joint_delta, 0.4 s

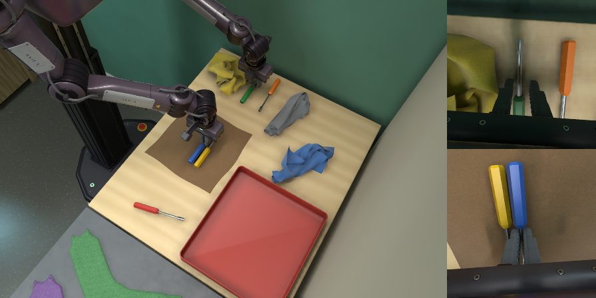R joints 12 -7 -36 59 -3 -72 -51, 419 28 822, 0 0 -100, -100 0 0, 6. L joints 1 13 -3 73 -11 -73 -79, 437 328 823, 0 17 -99, 100 -3 0, 23. Torso joints 945. Base. Camera 799 -510 1957, -24 42 -88, 85 53 2

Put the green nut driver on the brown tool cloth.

R507502497487475509526494 L505501493482507515499500 B500500500
